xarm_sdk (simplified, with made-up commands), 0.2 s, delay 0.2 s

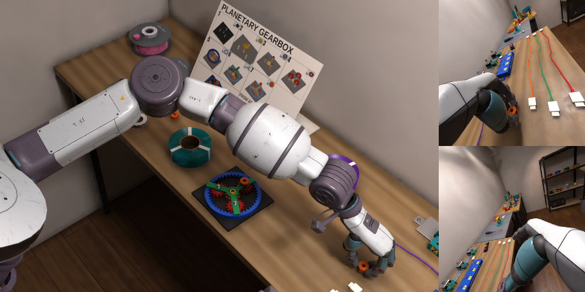R 647 -413 273, 77 14 -62, 16 -99 -2, 119, tips 21 -14 152, 30 130 154, 6 130 155. L 902 -142 29, 0 0 -100, -68 74 0, 17, tips 22 -40 153, 34 -78 154, 9 -78 154. Base. Camera 318 -625 1143, 27 63 -72, 92 -39 0
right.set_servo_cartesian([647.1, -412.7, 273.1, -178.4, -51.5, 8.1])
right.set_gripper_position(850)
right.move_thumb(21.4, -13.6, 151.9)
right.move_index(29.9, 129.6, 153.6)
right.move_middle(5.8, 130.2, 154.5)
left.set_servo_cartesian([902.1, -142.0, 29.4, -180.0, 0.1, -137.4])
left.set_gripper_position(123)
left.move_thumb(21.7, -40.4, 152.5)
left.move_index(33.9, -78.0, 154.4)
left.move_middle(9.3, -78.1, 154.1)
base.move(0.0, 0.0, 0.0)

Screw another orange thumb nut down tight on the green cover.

right.set_servo_cartesian([646.6, -412.5, 273.8, -178.3, -51.6, 8.1])
right.move_thumb(21.2, -13.5, 151.9)
right.move_middle(5.7, 130.2, 154.5)
left.set_servo_cartesian([878.8, -110.7, 69.3, -180.1, 0.0, -114.9])
left.set_gripper_position(16)
left.move_thumb(22.1, -49.5, 150.3)
left.move_index(32.7, -74.2, 153.4)
left.move_middle(9.0, -73.1, 152.2)
base.move(0.0, 0.1, 0.0)
